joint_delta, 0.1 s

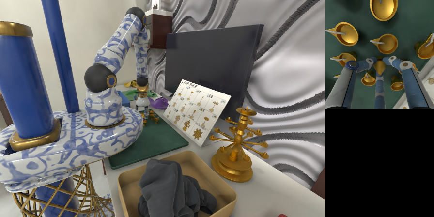R joints -36 40 8 126 -23 15 82, 322 246 813, 1 0 -100, 96 -29 1, 16, tips 0 -15 146, 14 8 146, -15 9 146. Torso joints 574. Base. Camera -2 -592 1255, 45 80 -39, 88 -48 4

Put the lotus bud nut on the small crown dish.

R506487507504504510496485t500515493i482490489m518490489 B500500500
